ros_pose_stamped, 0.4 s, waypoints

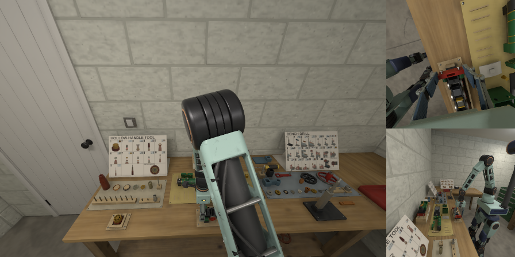R 393 79 77, 1 1 -100, 100 0 1, 73. Base. Camera 11 132 759, 88 -3 -48, -3 -100 0
pose: {position: {x: 0.3931, y: 0.0786, z: 0.0771}, orientation: {x: -0.707, y: -0.707, z: -0.005, w: 0.001}}
gripper: {position: 0.0730}
base: {forward: 0.0000, left: 0.0000, turn_left: 0.000}

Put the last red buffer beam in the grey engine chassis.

pose: {position: {x: 0.3937, y: 0.0787, z: 0.0676}, orientation: {x: -0.707, y: -0.707, z: -0.005, w: 0.001}}
gripper: {position: 0.0622}
base: {forward: 0.0001, left: 0.0001, turn_left: 0.000}
